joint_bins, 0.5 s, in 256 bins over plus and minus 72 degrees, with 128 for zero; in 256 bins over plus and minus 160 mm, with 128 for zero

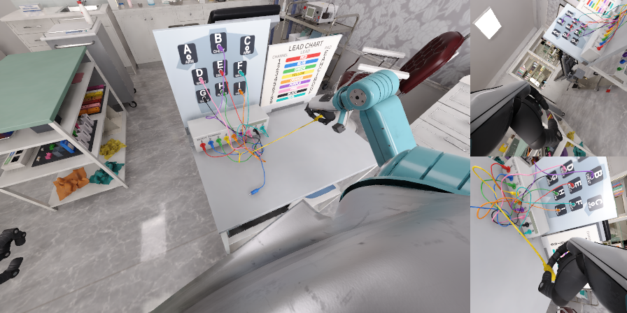R joints -14 43 47 130 41 -90 -16, 334 -544 229, 1 -44 -90, 100 4 -1, 1, tips 17 35 105, 19 58 107, 7 45 62. L joints -9 21 29 128 63 -61 -45, 429 338 182, 55 -6 -83, -71 50 -50, 13, tips 18 -27 107, 17 -67 108, 7 -43 74. Torso joints 349. Base. Head -33 52. Camera 117 -41 597, 51 -34 -79, -55 -84 0

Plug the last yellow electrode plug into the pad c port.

132 139 138 113 158 128 104 0 128 129 128 128 127 127 128 128 128 128 128 128 128 128 128 128 33 128 128 128 128 128 128 128 128 128 128 128 128 128 128 128
